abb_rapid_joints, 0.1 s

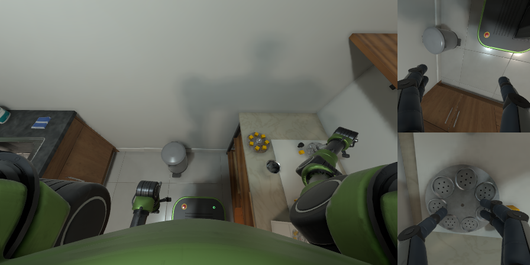R joints 53 37 45 -22 -47 -146, 455 -762 873, 0 0 -100, -22 97 0, 60, tips 0 -39 145, 12 37 147, -12 38 147. L joints -3 -44 125 0 -105 9, 173 230 833, 28 9 -96, -96 -6 -28, 126, tips 0 75 145, 12 -74 147, -12 -74 147. Torso joints 713. Base. Camera 98 0 1702, 50 1 -87, 3 -100 0
T_ROB_R: MoveAbsJ [52.6,37.5,44.8,-21.6,-47.0,-145.9], vmax, fine, tool0;
T_ROB_R: g_MoveTo 59.7;
T_ROB_R: Set_thumb [0.0,-39.3,145.1];
T_ROB_R: Set_index [11.5,37.4,146.6];
T_ROB_R: Set_middle [-11.5,37.5,146.7];
T_ROB_L: MoveAbsJ [-3.1,-44.0,124.7,-0.3,-104.6,9.0], vmax, fine, tool0;
T_ROB_L: g_MoveTo 126.1;
T_ROB_L: Set_thumb [0.0,75.2,145.4];
T_ROB_L: Set_index [11.5,-74.0,146.6];
T_ROB_L: Set_middle [-11.5,-74.0,146.6];
Set_torso [712.9];
Set_base [0.0,0.0,0.0];

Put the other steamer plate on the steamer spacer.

T_ROB_R: MoveAbsJ [52.6,38.4,40.6,-22.8,-43.8,-144.0], vmax, fine, tool0;
T_ROB_R: g_MoveTo 60.1;
T_ROB_R: Set_thumb [0.0,-39.6,145.1];
T_ROB_R: Set_middle [-11.5,37.1,146.7];
T_ROB_L: Set_index [11.5,-74.1,146.5];
T_ROB_L: Set_middle [-11.5,-74.1,146.5];
Set_base [0.1,0.0,0.0];
